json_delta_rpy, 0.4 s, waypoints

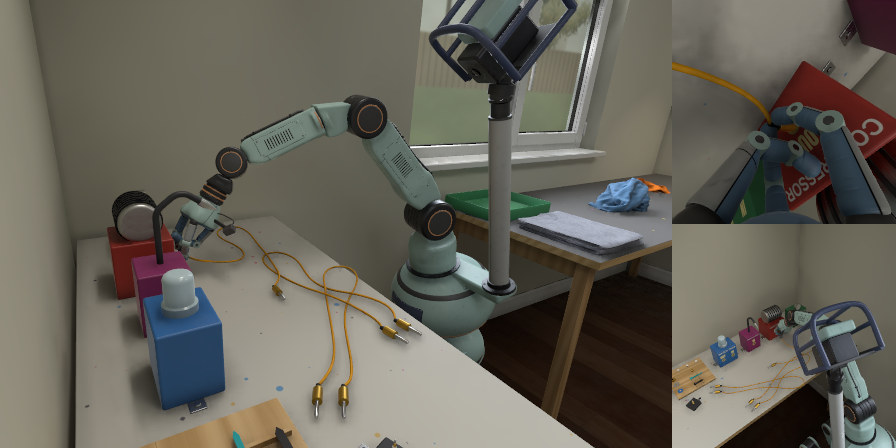R 682 -95 853, 56 3 -83, 82 4 56, 26, tips 0 28 102, 12 -13 136, -6 -15 132. Base. Camera 833 855 1243, -50 -81 -32, -86 51 4

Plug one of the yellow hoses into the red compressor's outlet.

{"arm": {"position": {"x": -17.6, "y": -0.1, "z": -3.1}, "rotation": {"roll": -0.1, "pitch": -0.3, "yaw": -0.3}, "grip": 0.09, "thumb": {"thumb_x": 0.0, "thumb_y": -0.1, "thumb_z": -0.1}, "index": {"index_x": -18.4, "index_y": 9.5, "index_z": -4.7}, "middle": {"middle_x": 13.6, "middle_y": 9.5, "middle_z": -2.5}}, "base": {"forward": 0.3, "left": 0.0, "turn_left": 0.0}}
